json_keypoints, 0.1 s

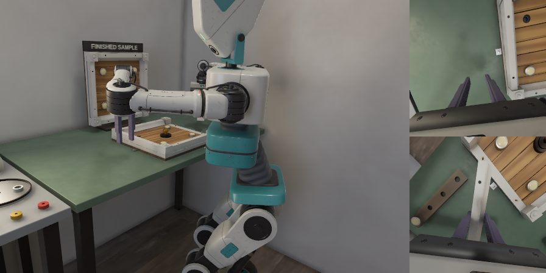R 256 -520 101, 0 0 -100, 99 17 0, 37. L 466 41 94, 0 0 -100, -52 -85 0, 45. Base. Camera 0 1104 476, 13 -94 -30, -99 -15 6
{"right": {"points": [255.3, -519.5, 220.8, 227.4, -524.9, 100.7, 283.8, -515.1, 100.8]}, "left": {"points": [466.0, 41.5, 214.4, 449.1, 13.2, 94.5, 483.3, 68.7, 94.3]}, "base": [0.0, 0.0, 0.000]}

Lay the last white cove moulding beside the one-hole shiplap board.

{"right": {"points": [264.2, -497.5, 221.0, 241.0, -505.0, 101.0, 287.5, -489.6, 101.0]}, "left": {"points": [466.0, 41.6, 214.4, 449.1, 13.3, 94.5, 483.2, 68.8, 94.3]}}
